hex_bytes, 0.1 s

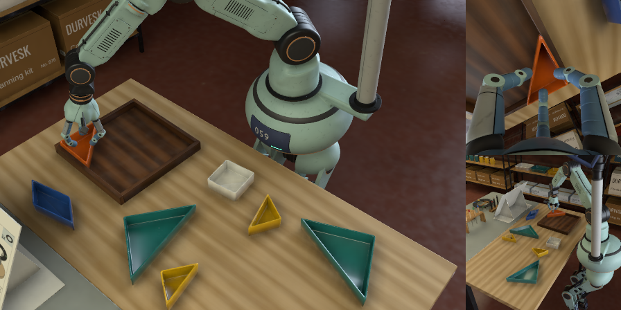R -422 1045 1144, -16 99 2, -96 -16 25, 41, tips 0 -29 146, 24 14 147, -24 14 147. Base. Camera 1130, 0 70 72, 100 -1 0

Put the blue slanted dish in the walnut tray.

8BF7CD7F38517B2A38B56800800800800800800800800800800800800
